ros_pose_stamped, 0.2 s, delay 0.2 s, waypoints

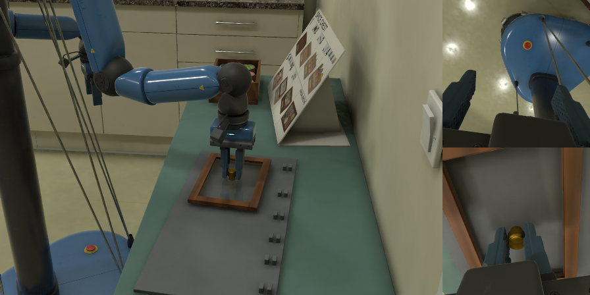R 328 -522 892, 0 0 -100, 81 -58 0, 21. L 165 216 827, 0 0 -100, 0 -100 0, 94. Base. Camera -151 -1547 1542, 36 81 -46, 92 -40 1
right_pose: {position: {x: 0.3284, y: -0.5215, z: 0.8915}, orientation: {x: -0.889, y: -0.458, z: 0.002, w: 0.000}}
right_gripper: {position: 0.0211}
left_pose: {position: {x: 0.1651, y: 0.2156, z: 0.8271}, orientation: {x: 1.000, y: 0.000, z: 0.000, w: 0.000}}
left_gripper: {position: 0.0940}
base: {forward: 0.0000, left: 0.0000, turn_left: 0.000}

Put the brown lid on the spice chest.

right_pose: {position: {x: 0.3292, y: -0.5205, z: 0.9133}, orientation: {x: -0.889, y: -0.458, z: 0.002, w: 0.000}}
right_gripper: {position: 0.0000}
left_pose: {position: {x: 0.1646, y: 0.2154, z: 0.8276}, orientation: {x: 1.000, y: 0.000, z: 0.000, w: 0.000}}
base: {forward: 0.0005, left: 0.0005, turn_left: 0.000}
